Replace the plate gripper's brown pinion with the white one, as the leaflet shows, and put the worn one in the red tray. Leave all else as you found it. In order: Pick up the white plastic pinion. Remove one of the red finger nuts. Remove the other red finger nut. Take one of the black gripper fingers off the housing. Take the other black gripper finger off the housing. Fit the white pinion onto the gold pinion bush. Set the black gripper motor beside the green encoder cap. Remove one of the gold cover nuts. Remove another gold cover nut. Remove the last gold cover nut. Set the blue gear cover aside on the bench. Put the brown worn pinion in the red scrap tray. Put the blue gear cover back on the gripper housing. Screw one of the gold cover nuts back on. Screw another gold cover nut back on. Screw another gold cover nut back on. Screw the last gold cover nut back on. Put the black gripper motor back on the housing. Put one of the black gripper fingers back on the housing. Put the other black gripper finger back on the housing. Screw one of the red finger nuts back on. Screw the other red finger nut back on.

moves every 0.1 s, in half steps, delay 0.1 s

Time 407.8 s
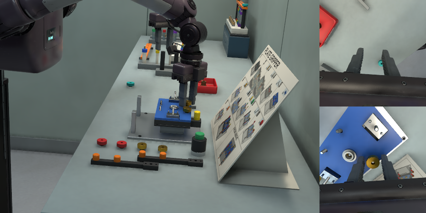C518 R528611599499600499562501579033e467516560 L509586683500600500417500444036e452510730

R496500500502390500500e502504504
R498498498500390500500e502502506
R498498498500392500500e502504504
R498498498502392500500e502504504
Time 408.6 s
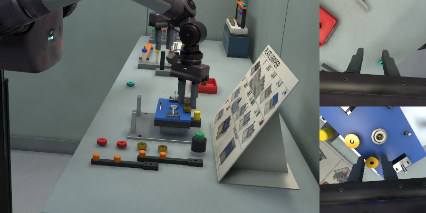C518 R528611599499600500415500553033e466515560 L509586683500600500417500444036e452510730

R496500498500392500500e502504504
R496498498502392500500
R498498498502392500500
R498496500500398500500
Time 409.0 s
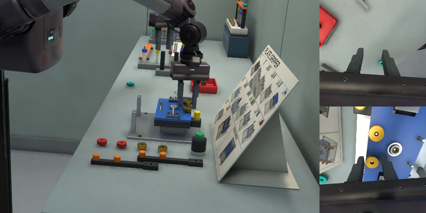C518 R528611599500600500404500473033e466514560 L509586683500600500417500444036e452510730

R496498500500436500500e499496514
hold
hold
hold
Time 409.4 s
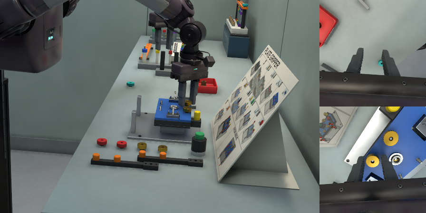C518 R528610599500600500421500439033e465511562 L509586683500600500417500444036e452510730

R496500498500500500467
hold
hold
hold
R498498498
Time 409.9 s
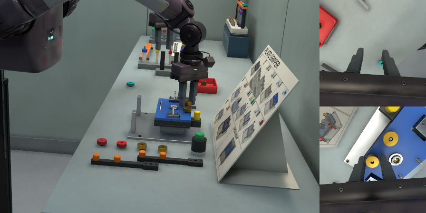C518 R528611599500600500421500439024e465511562 L509586683500600500417500444036e452510730

hold
R496498498500526500500
R496498498500570500500
R496500498500600500500
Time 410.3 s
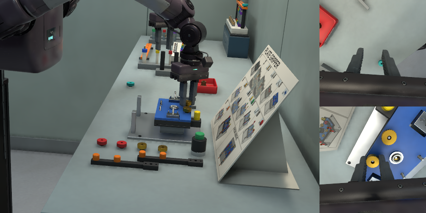C518 R528611599500600500412500452023e465512562 L509586683500600500417500444036e452510730

R496500498500608500500
R496500498500608500500
R496500498500608500500
R494500498500610500500
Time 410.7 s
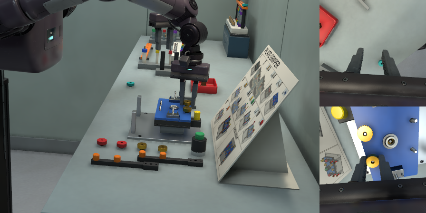C518 R528611599500600500405500531023e467518558 L509586683500600500417500444036e452510730

R494500498500610500500
R494500498498608500500e506518502
R494500498498608500500e503506510
R494500498500608500500e503504508
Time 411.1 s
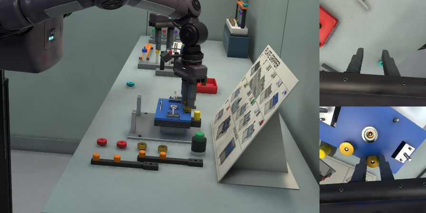C518 R529611599500600500460500591023e469523556 L509586683500600500417500444036e452510730

R494500498500608500500e503504508
R494500498500610500500e503502510
R494500500500608500500e501502508
R494500500500608502500e503506510
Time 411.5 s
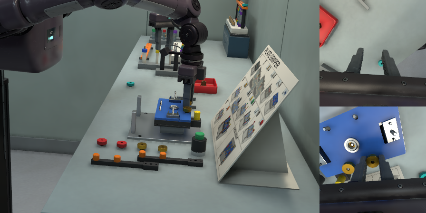C518 R529611599500600500541500591023e469522555 L509586683500600500417500444036e452510730

R494500500500608502500e503506510
R494500500500608500500e503504508
R494500500500608500500e503504510
R494500500500610502500e503506510
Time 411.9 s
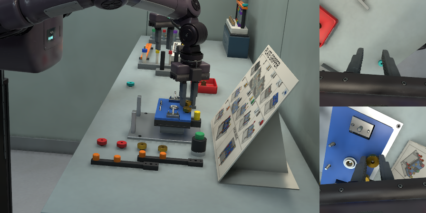C518 R528611598500600500595500531023e469523555 L509586682500600500417500444036e452510730

R496500500500610500500e503502510
R496500500500608500500e503506508
R496500500500608500500e503508508
R496500500500608500500e501502508
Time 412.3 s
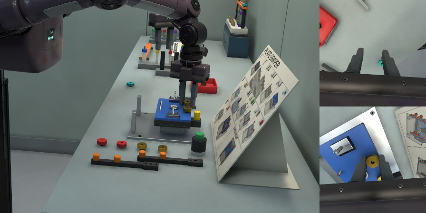C518 R528611598500600500587500450023e469523555 L509586683500600500417500444036e452510730

R498500500500610500500e501502508
R498500500500610500500e503506508
R498500498500608500500e503506508
R498500498500584500500
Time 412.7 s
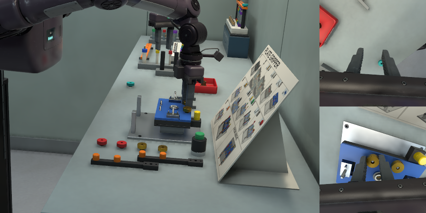C518 R528611599500600500521500402023e469523556 L509586683500600500417500444036e452510730

R498500498500540500500
R498500498500510500500e501500508
hold
hold
